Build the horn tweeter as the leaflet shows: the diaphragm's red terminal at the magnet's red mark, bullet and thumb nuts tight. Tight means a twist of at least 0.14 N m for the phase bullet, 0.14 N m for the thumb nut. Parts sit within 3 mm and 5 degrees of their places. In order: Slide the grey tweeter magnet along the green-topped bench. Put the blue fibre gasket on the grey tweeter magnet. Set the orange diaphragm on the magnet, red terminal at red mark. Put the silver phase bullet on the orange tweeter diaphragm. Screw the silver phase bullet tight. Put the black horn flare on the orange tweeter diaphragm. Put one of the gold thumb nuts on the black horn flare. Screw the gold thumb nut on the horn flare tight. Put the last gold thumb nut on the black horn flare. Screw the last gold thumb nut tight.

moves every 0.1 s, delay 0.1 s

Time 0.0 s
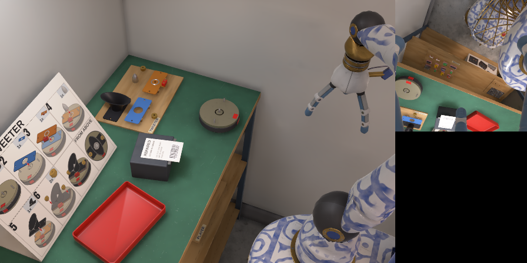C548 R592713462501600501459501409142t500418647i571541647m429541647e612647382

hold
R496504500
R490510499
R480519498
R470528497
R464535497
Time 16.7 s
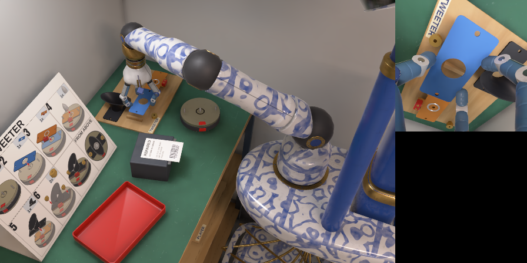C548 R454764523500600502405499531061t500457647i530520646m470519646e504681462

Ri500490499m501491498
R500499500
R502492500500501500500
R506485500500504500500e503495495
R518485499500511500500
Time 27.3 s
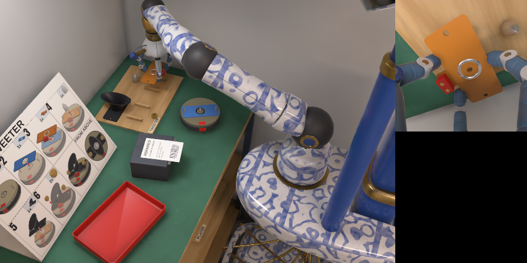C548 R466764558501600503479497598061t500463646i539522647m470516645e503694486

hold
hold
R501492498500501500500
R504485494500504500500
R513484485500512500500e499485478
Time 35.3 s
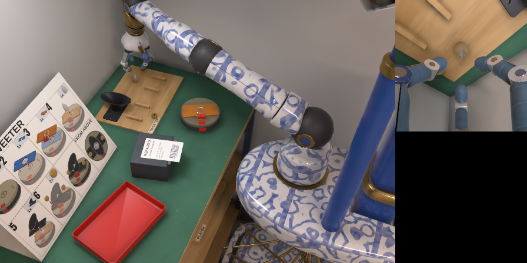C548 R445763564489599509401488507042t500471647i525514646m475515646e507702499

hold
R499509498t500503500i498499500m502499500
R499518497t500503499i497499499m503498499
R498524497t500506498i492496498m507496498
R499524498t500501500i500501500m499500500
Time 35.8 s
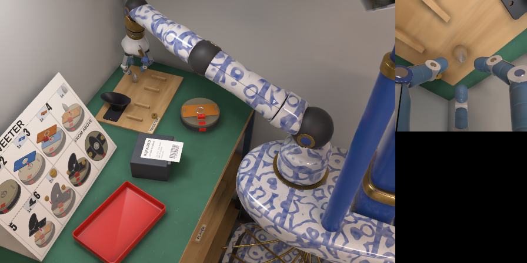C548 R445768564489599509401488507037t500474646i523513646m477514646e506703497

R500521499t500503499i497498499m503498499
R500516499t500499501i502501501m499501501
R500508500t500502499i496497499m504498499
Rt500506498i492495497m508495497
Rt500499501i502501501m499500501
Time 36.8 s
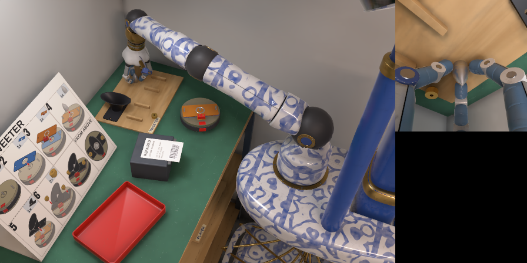C548 R444776563489599510401488507019t500483647i515509647m485509647e505705497

Rt500504498i495497498m504498498
Rt500509498i490494496m509495497
Rt500512496i485491493m514492494
R500499500t500512495i485491492m514492493
R500497500
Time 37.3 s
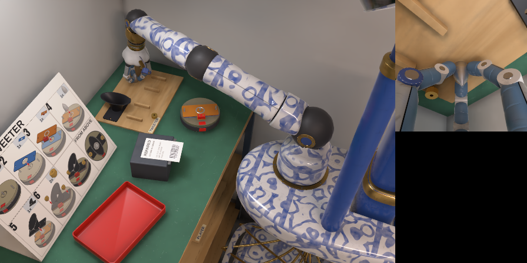C548 R444776563489599510401488507016t500484647i514508647m486508646e505705497

R500494500
R500489500
R500485500
R500483500
R500482500
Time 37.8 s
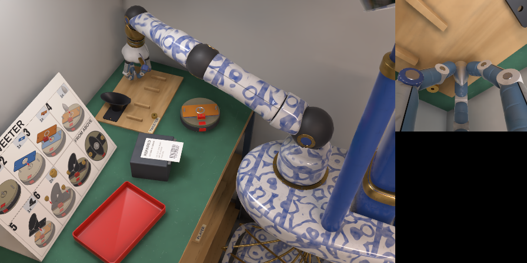C548 R444770563489599510401488507016t500484647i513508647m486508646e505703497

R501485500499500500500
R501489500
R500495500
hold
R500500500
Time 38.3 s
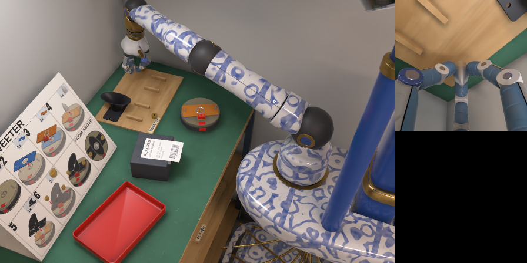C548 R444766563489599509401488508016t500484647i513508647m486508646e506702498

hold
R500498500
R501491499500498500500
R505482496500495499500
R517478488501482498500e498472479
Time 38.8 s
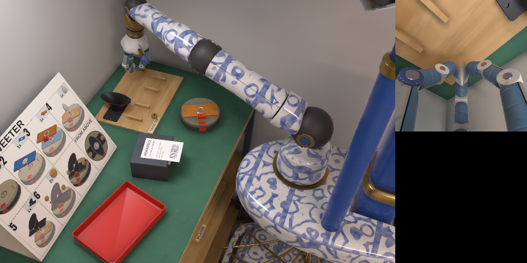C548 R445762563489599508401489504016t500484647i513508647m486508646e507699498

R529479479501468496500e501459467
R537480472500458496500e507453466
R541483471499454496500e514455471
R542487470499453496500
R542490470499453496500
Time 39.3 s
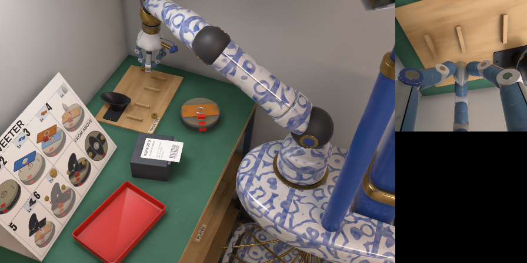C548 R464753550491600502422494438016t500484647i513508647m486508646e512676482

R542494470499453497500
R542498470498453498500
R542501471498453499500t500512494i487490492m513491492e528471488
R542502471497453500500e528474490
R542504471497453500500e532475495
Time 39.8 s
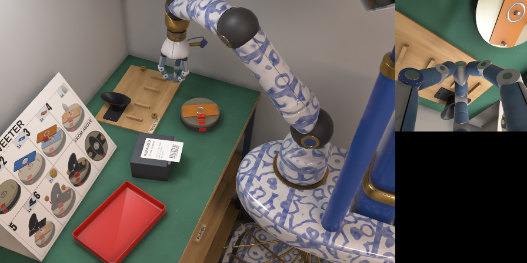C548 R488752533496600492503493400016t500484647i514508647m486508646e527659474

R541506472497455501500e539476503
R533509477497464501500e544481515
R524510483497473501500e545487526
R519510488498479501500e542492530
R513513492499485501500e528498525
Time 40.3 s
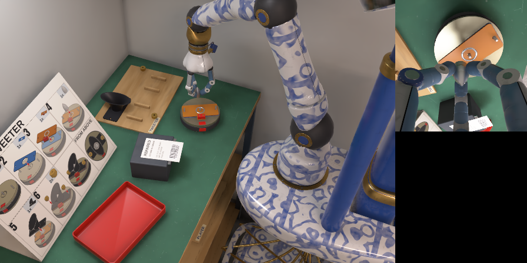C548 R502757524500599487552489415016t500484647i514508647m486508646e549650483

R506517495499492501500e512503518
R501513497i486491492m512492493e503504511
R500505499500499500500
hold
R500500500500500500500
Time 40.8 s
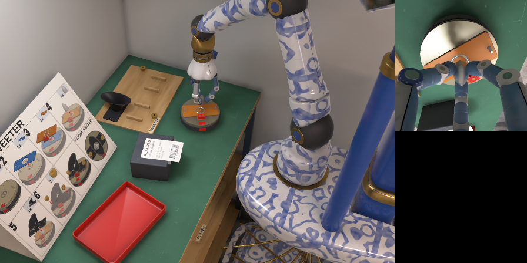C548 R504762523500599487558489420016t500484647i514508647m486508646e552650487

hold
hold
R499502497
R499505495500500499500
R499505495
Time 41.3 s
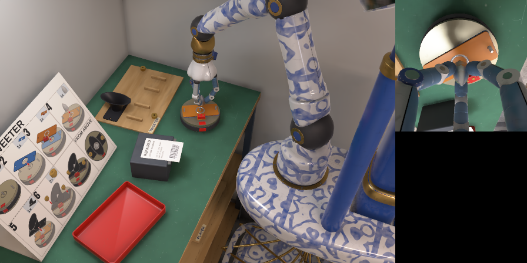C548 R504764522501599487558489420016t500484647i514508647m486508646e552651488

R499504496
R499504497
R499504499
R500503500e502501505
R500502500e504501506
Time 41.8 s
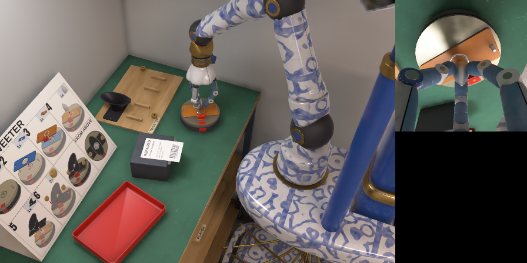C548 R503766520501599487558488420016t500484647i514508647m486508646e551651489

R501503500
R500503500
R500503500
R500503500
R500503500
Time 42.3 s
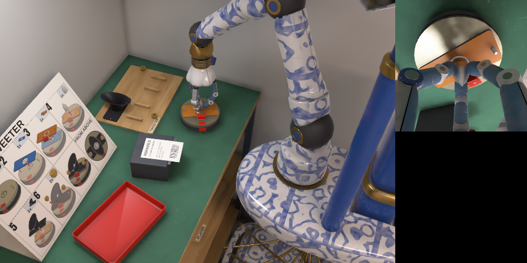C548 R503767520501599486558488420016t500484647i513508647m486508646e551652490

hold
hold
R501500499504512499500
R501500498507525498500
R501500497509531498500
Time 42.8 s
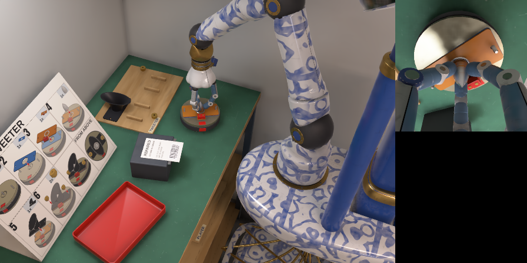C548 R503768520500600493538494408016t500484646i513508646m486508646e551651487

R501500498509533498500
R500500498506543498500
R500500499502555499500i488490492
R500500499500560499500
R500500500500561499500
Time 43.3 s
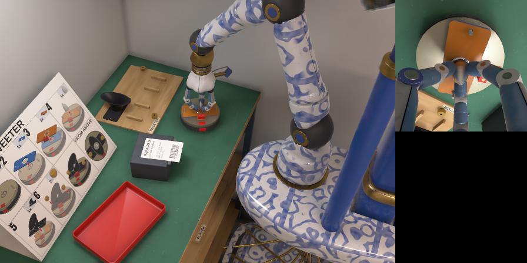C548 R503768520500600500462500408016t500483647i513507646m486507646e549649481

R499500500500562499500
R499500500500562499500
R500500500500561499500
R500500500500562500500t500513494i487491493m511492495
R500500501500562500500
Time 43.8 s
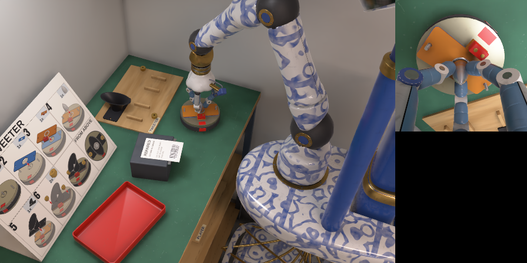C548 R503767520499600500400499506016t500483647i514507646m486508646e545649477

R500500501499561499500
R500501501499561499500
R500501501500562499500
R500501500500562499500
R500501500500562499500
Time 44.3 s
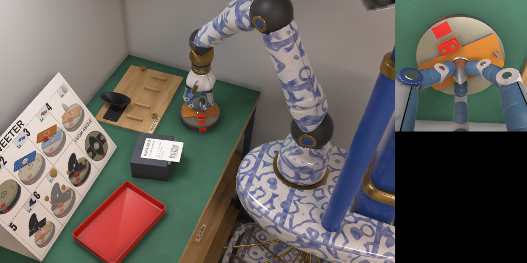C548 R503767520500600500452500588016t500483647i514507647m487507646e541650473

R501501500500561499500
R501501500500561499500
R501501500500562499500
R501501500500562500500e486506488
R501502500500562500500
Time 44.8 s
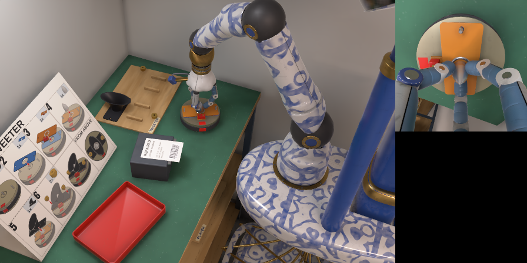C548 R503767520500600500558500582016t500483647i514507647m487507646e535652468

R501502500500561499500
R501502500499561499500
R500502500499562499500t500514493i486493493m510492495
R500502499500562499500
R500502499500557499500t500511495i490495495m507494496
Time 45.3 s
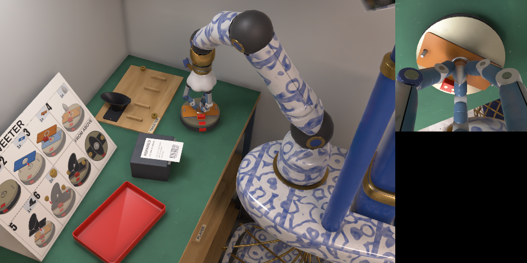C548 R503767520500600500599500483016t500483647i513507646m486507646e528656461

R501501500500537499500t500503499i497497499m503498499
R501500500500510499500t500499500i501500500m500501500
R501499500500477500500t500499500i502500500m499501500
R501500501500452501500t500498500i502501500
R500500501500441501500i502501500m498501500
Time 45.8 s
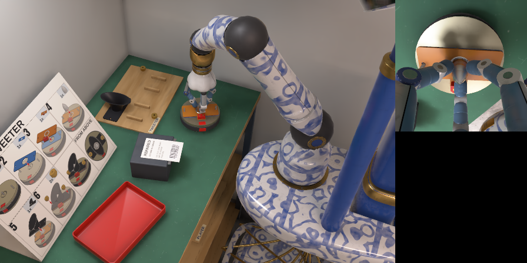C548 R504767520500600500599500485020t500480648i515507647m485508647e528655461

R500499501500438501500t500497499i503501499m497502499
R499499501500438501500i502501500m498501500
R499499501500438501500t500499500i502502500m498501500
R499499500500438501500t500501500m499501500
R500499500500439501500
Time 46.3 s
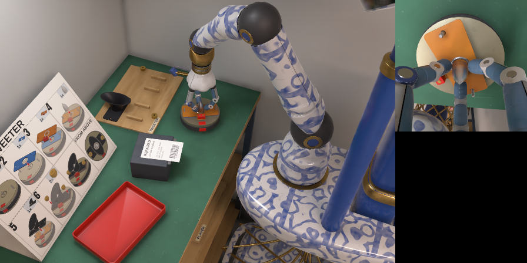C548 R503767520500600500546500589026t500478647i518510647m482510646e536652468

R500500500500439501500m500501500
R499500500500439501500
R499499500500439501500
R500499500500439501500
R500500500500439501500
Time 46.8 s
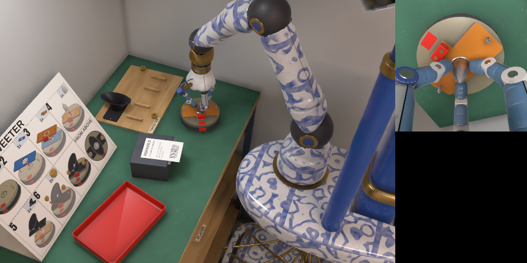C548 R503767520500600500441500581026t500479647i518510647m482510646e541650473

R499500500500438501500
R499500499500438501500
R500500499500439500500
R501500499500439500500
R500499499500439501500
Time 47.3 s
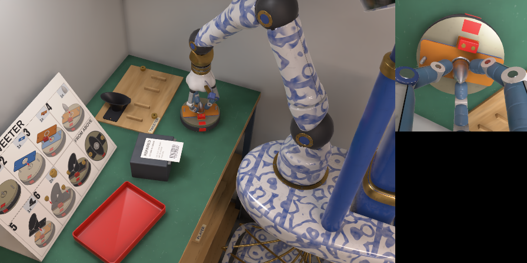C548 R503767520500600500400500493026t500479647i518510647m482510646e545649478

R500499499500439501500
R501499499500438500500
R501500499500438500500
R501500500500439501500
R501500500500439501500e505500504
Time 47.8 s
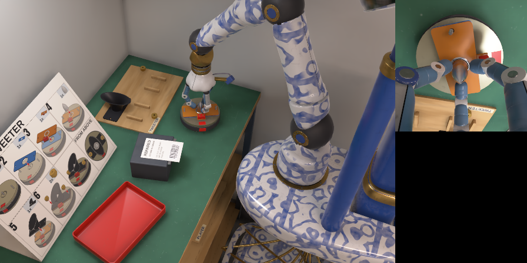C548 R503767520500600500463500407026t500479647i518510647m482510646e550649482

R501499500500438501500
R501499500500438500500
R501500501500443500500t500504500i497499500m502499501
R500501501500464501500t500506500i495498500m504498501
R500500500500486501500t500506500m504498500
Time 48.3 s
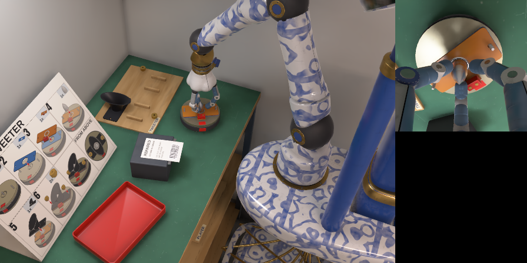C548 R503767520500600500557500418022t500481647i516509647m483510647e552649484

Rt500500499i495497500m505497500
Rt500504498i497498498m504497498
Rt500509496i493496496m509495495
Rt500514494i489494493m513493492
Ri488493493m513492492
hold
Ri489493494
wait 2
R500500500500525500500
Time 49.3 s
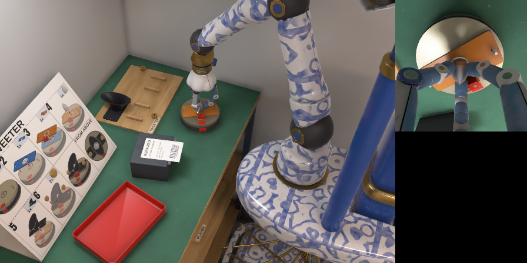C548 R503767520500600500558500419016t500483647i512507646m486508646e552649484

R500500499500550499500
R500500499500561499500
R499500500500561499500
R499500500500562500500
R499500500500562500500
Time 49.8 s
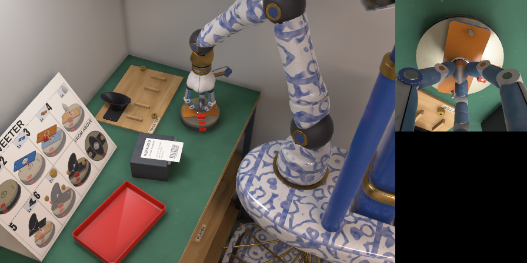C548 R503767520500600500451500413016t500483647i513507646m487509646e549649481

R499500500500561499500m511490493
R499500501499561499500
R499500501499562500500
R500500501500562500500
R500500501500562499500
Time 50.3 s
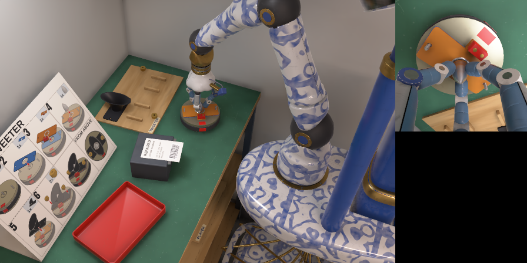C548 R503767520500600500400500495016t500483647i513507646m487508646e545649477

R500500501500561499500
R500500501500561499500e489502490
R500501501500562499500
R501501501500562499500
R501500501500561500500
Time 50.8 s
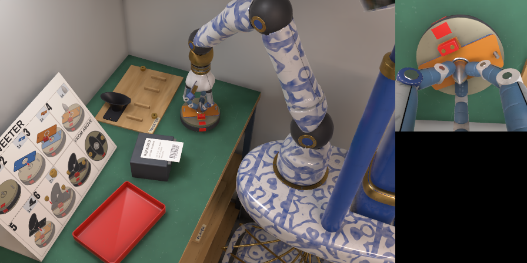C548 R503767520500600500452500588016t500483647i513507646m487508646e540650473

R501501501500561500500
R501501501500562499500
R501501500500562499500
R502501500500561499500
R502501500500561499500i490493494m510490493e486506487
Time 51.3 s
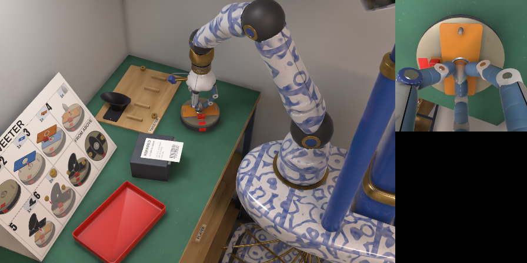C548 R503767521500600500558500582016t500483647i513507646m487508646e536652468

R501501499500562499500
R501501499500562499500
R501501499500561499500
R501502499499561499500
R501502499499558499500t500509496i493495496m508493495
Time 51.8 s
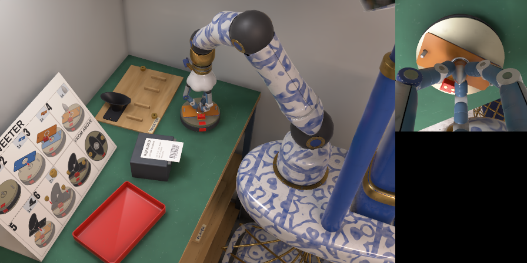C548 R504767520499600500596500473016t500483647i512507645m486508646e528655461

R500501499500537499500t500503499i497498499m503497499
R500500499500510499500t500499500i501500500m499500500
R500500500500477500500t500499500i501501500m499500500
R500501500500452500500t500498500i501501500m498501500
R500500501500440501500t500498500i502501500m498501500
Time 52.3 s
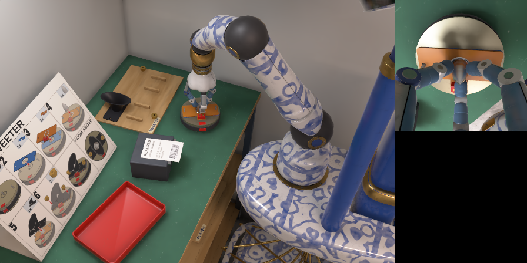C548 R504767520500600500599500485020t500480647i514508646m484508646e528655461

R500499501500438501500m498502500
R500499501500438501500m499501500
R500499500500439501500i502501500m499501500
R499499501500439501500
R499499500500438501500
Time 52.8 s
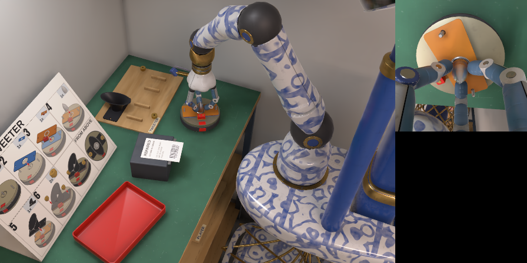C548 R503767521500600500557500582024t500479647i517509646m483510647e536652468

R499500500500438501500i501501500
R500500500500439501500m499500500
R500499500500439501500
R499499500500439501500
R499500499500438501500
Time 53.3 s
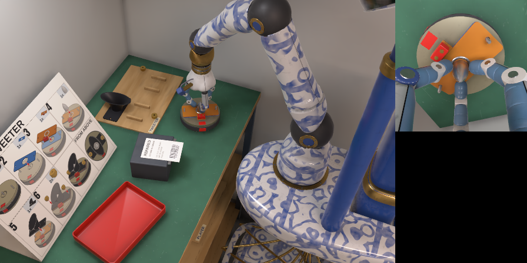C548 R503767520500600500450500587025t500479647i517510646m482510647e541650473

R499500499500438501500
R500500499500439501500i501500501
R500500500500439500500
R500499500500439500500
R500499499500438501500
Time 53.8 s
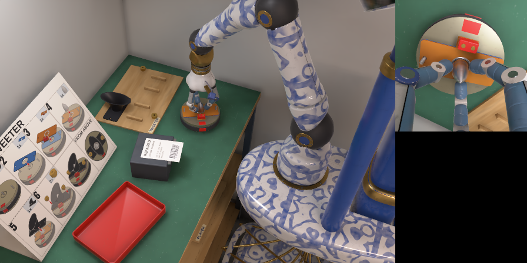C548 R503767520500600500400500493026t500479647i519510647m482510647e545649478

R501500499500438501500
R501500499500439500500
R501499499500439500500e505500504
R501499500500439501500
R501500500500438501500
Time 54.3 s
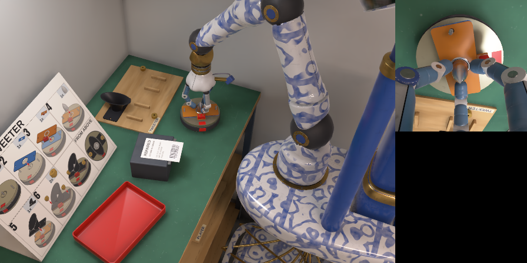C548 R503767520500600500463500407026t500479647i519510647m482510647e549649481

R501500500500438501500
R501500500500438501500
R501500501500443501500t500504500i497498500m503499500
R501500501500464500500t500506500i495497500m504498500
R500500500500486500500t500506499m504498500
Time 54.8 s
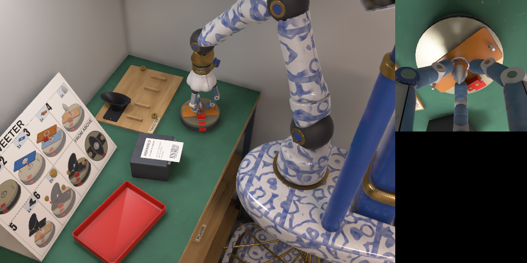C548 R503767520500600500557500418022t500481647i517509647m484509647e552649485

Rt500501499i495497500m504498500
Rt500505498i496498498m503498498
Rt500509496i492496495m508495495
Rt500514494i488494492m512493493
Rt500514494i488493493m513493493
Rm512492493
Rt500512494
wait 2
R500499499500525500500
